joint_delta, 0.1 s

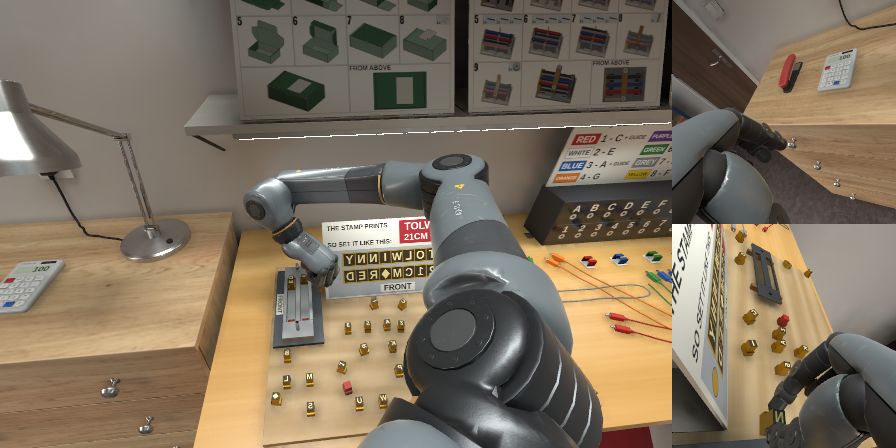R joints 49 79 -62 82 -88 111 2, 427 -408 970, -1 1 -100, -98 -21 1, 0, tips 15 35 123, 24 58 124, 6 44 64, -13 42 57. L joints 42 56 -21 124 51 -99 50, 569 208 1183, 0 0 -100, -100 0 0, 96, tips 17 13 122, 29 -106 123, 6 -107 125, -18 -107 121. Torso joints 726. Base. Head -51 38. Camera 105 -68 1494, 50 -61 -61, -78 -63 0

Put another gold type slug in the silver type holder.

R601440401410467486411500t502510497i499488496m500500499r500500500 L498501501503500500501500 T501 E501500
